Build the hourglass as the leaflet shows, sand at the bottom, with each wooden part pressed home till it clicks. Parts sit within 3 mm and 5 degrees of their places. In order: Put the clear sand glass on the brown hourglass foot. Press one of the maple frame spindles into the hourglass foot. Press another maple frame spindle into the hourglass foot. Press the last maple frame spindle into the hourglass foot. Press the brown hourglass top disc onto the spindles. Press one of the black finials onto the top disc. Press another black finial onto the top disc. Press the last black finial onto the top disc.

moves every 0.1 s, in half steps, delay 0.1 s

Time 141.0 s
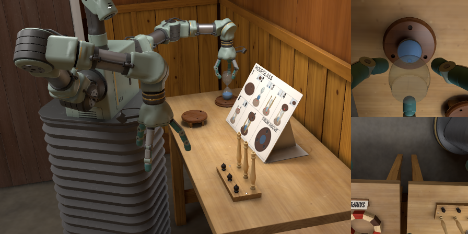C526 R480651515500600500529500596142t500418647i571541647m429541647e413574504 L553692780500600500568500427062t500539647i534481646m466480647e485629763

L497436490t500488500i490506500m511506500
L497440477500498500500t500488500i490506500m511506500
L493450447500494500500t500495500i496502500m504502500
L491460412500492500500t500495499i494503499m506504498
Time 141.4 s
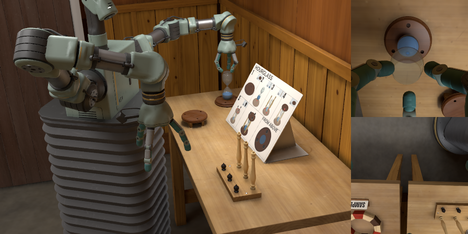C526 R480651515500600500529500596142t500418647i571541647m429541647e413574504 L553683777500600500569500428040t500528647i525486647m476486647e484628763

L488466380500488500500t500496500i497501500m503502500
L486472359500488500500t500497499i497502499m504503499
L485476348500486500500t500494498i492504497m508505497
L484480342500486500500t500499500i499501500m501501500
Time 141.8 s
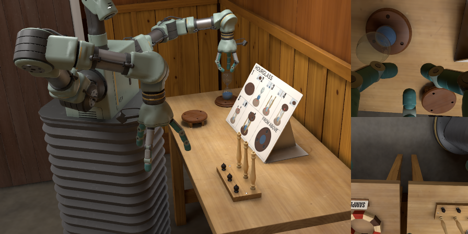C526 R480651515500600500529500596142t500418647i571541647m429541647e413574504 L552679758500600501573500432030t500523646i520488645m481489646e482628764

L486482341500486500500t500496499i495503498m505503498
L485484339498486501500t500501501i501499501m499499501
L486486341498486501500t500502501i502499501m497498501
L486488341498486501500i503498502e554474470
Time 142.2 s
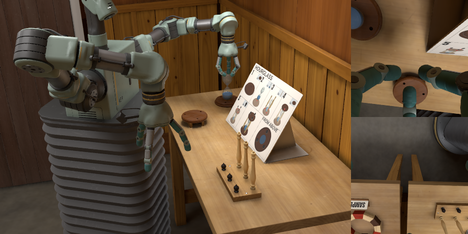C526 R480651515500600500529500596142t500418647i571541647m429541647e413574504 L550677734500600501578501437027t500522646i519489645m482490645e486626762

L487488340498486501500m497498501e566468462
L487488340498486501500
L487488340498484501500
L489492339499484498500
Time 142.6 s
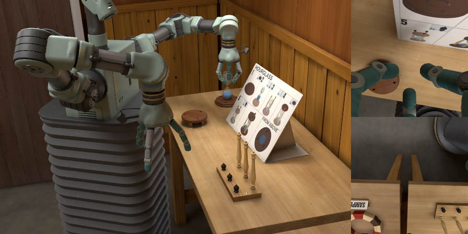C526 R480651515500600500529500596142t500418647i571541647m429541647e413574504 L549676710500600501582501443032t500524646i520488646m480488646e496622756

L492494340499486498500
L495496341499486498500
L495498341498486501500
L496502340498486501500
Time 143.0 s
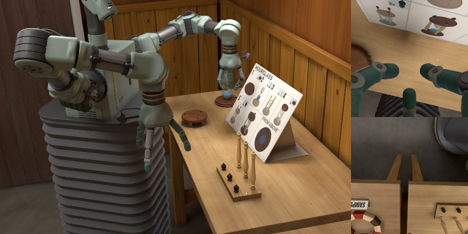C526 R480652515500600500529500596142t500418647i571541647m429541647e413574504 L548675686500600501586500450032t500524646i520488646m480488646e509619745

L496504340498486501500
L496506340498486501500
L495506341498486501500e581494373
L495508341499486498500e575496365
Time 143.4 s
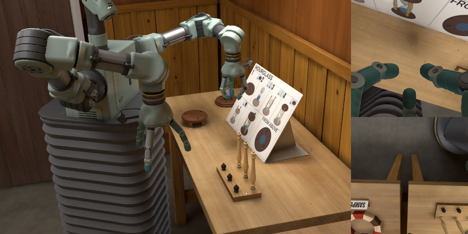C526 R480652515500600500529500596142t500418647i571541647m429541647e413574504 L548676662499600501590501456032t500524646i520488646m480488646e523618727

L496508343499486498500e567502360
L496510343499484498500
L496512343497486499500
L494516344497486499500
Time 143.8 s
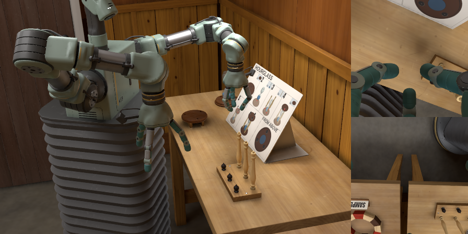C526 R480651515500600500529500596142t500418647i571541647m429541647e412574504 L547678638500600501593500463032t500524646i520488646m480488646e533618706

L493518351499486498500
L493522364500488500500
L493522395500490500500
L495522429
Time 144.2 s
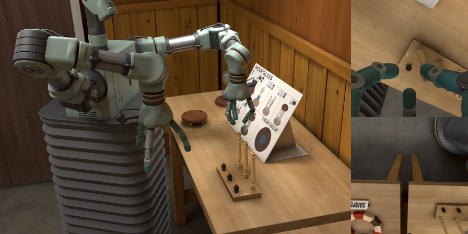C526 R480652514500600500529500596142t500418647i571541647m429541647e412574504 L547681616500600501595501469032t500524646i520488646m480488646e537621685

L497516463497496499500
hold
L499502498
hold
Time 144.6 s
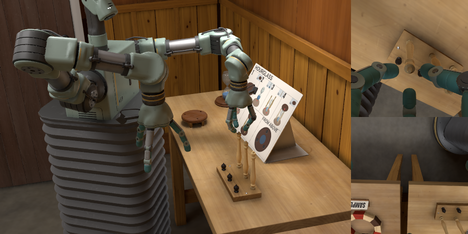C526 R480652515500600500529500596142t500418647i571541647m429541647e412574504 L547684611500600500596500471032t500524646i520488646m480488646e537623681

hold
hold
hold
hold
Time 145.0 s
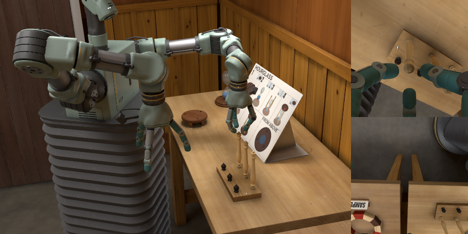C526 R480652514500600500529500596142t500418647i571541647m429541647e412574504 L547684611500600500596500471032t500524646i520488646m480488646e537623681

L501498506
hold
hold
hold
hold
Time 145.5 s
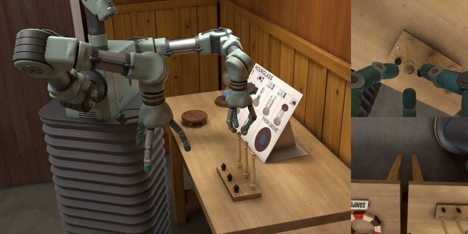C526 R480652514500600500529500596142t500418647i571541647m429541647e412574504 L547684611500600500596500471032t500524646i520488646m480488646e537623681

L497510504
L497524504t500496500i497502500m503502500
L496536506t500488500i490506500m510506500
L498538505t500488500i490506500
L498530505t500497499i496502499m504502499
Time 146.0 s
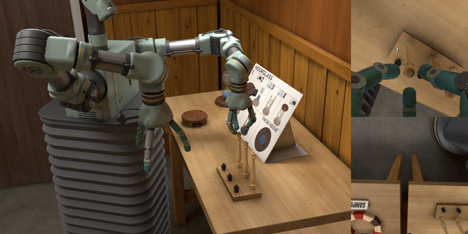C526 R480652514500600500529500596142t500418647i571541647m429541647e412574504 L547687611500600500596500471019t500516647i515491647m484491647e537625681

Lt500487493i483510490m516509490
L497508504t500478487i472516479m527516480
Lt500471481i465520470m534520471
Lt500472481i466519469m535520469
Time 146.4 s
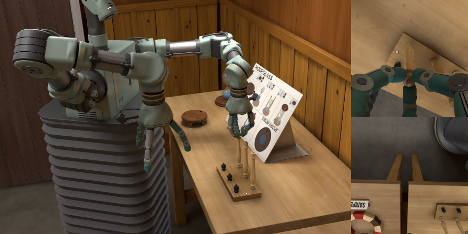C526 R480652514500600500529500596142t500418647i571541647m429541647e412574504 L547690611500600500596500471009t500511645i511494645m488494645e537627682

hold
Li466518470
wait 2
L499486503
L497472504
L499454507500498500500
L498440517
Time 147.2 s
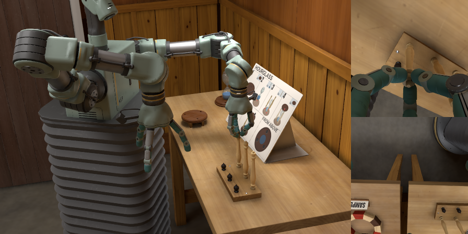C526 R480652514500600500529500596142t500418647i571541647m429541647e412574504 L547688612500600500596500471009t500511645i511494645m488494645e537625682

L499436546500494500500
L498438580500492500500
L496448615500490500500
L494460641500490500500
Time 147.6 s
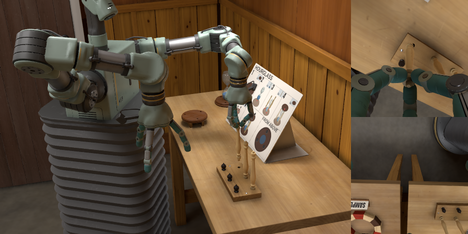C526 R480652514500600501529500596142t500418647i571541647m429541647e412574504 L547680618500600500596500474009t500511645i511494645m488494645e536619691

L490472656500488500500
L487480662500488500500
L482486662501488502500i465517470m536519469
L479490661501488502500
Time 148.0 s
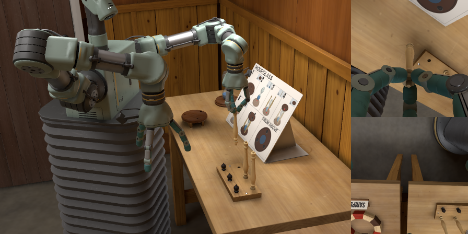C526 R480652515500600500529500596142t500418647i571541647m429541647e412574504 L546675641501600500598499480009t500511645i511494645m488494645e530618713

L479494661501488502500
L478496662500488500500
L478498662502488499500
L475498661502488499500
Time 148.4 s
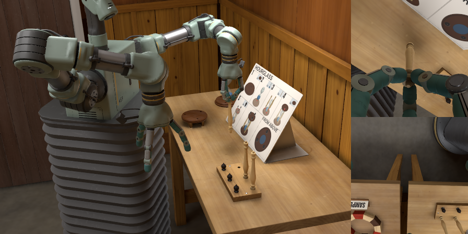C526 R480652515500600500529500596142t500418647i571541647m429541647e412574504 L543675665500600500599500486009t500510645i511494645m488493645e518619735

L475498661502488499500
L475500661501488502500
L475500661501486502500
L474502660501488502500
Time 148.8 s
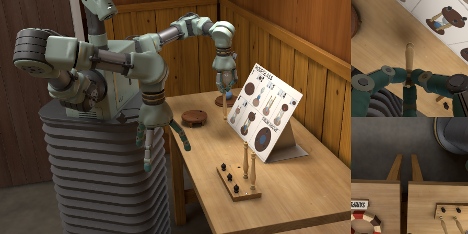C526 R480651515500600500529500596142t500418647i571541647m429541647e412574504 L540675690500600500600500492009t500510645i511494645m488493645e501622752

L474502660500488500500
L474504660500488500500
L477504660502488499500
L477506660502488499500
